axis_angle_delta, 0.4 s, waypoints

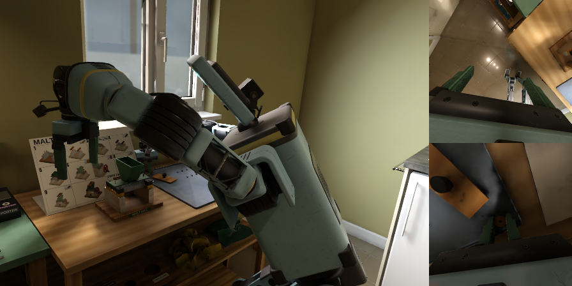R 674 -387 21, 0 0 -100, 72 69 0, 23. L 506 351 338, 0 0 -100, 0 -100 0, 110. Base. Camera 32 978 627, 20 -94 -28, -97 -23 7

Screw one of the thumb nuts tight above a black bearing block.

right position: -1.0 0.6 3.4; rotation: 0.00 0.01 1.00 3.9; gripper: 2.1
base: 0.0 0.0 0.0
